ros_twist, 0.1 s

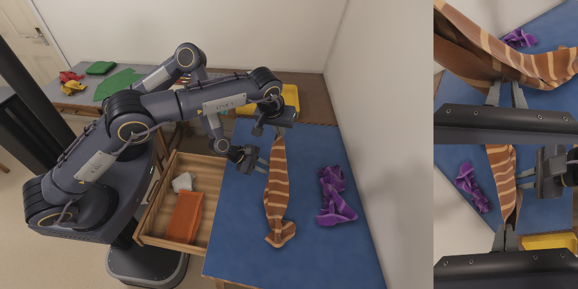R 668 111 1126, 35 27 -90, -88 42 -22, 2. L 650 105 930, 84 2 -54, -29 -83 -48, 20. Base. Camera 550 -405 1589, -13 68 -72, 99 14 -5

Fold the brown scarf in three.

right_twist: {linear: {x: 0.000, y: 0.000, z: 0.000}, angular: {x: 0.00, y: 0.00, z: 0.00}}
right_gripper: {position: 0.000}
left_twist: {linear: {x: 0.002, y: -0.003, z: -0.001}, angular: {x: 0.00, y: 0.00, z: 0.00}}
left_gripper: {position: 0.010}
cmd_vel: {linear: {x: 0.000, y: 0.000}, angular: {z: 0.00}}
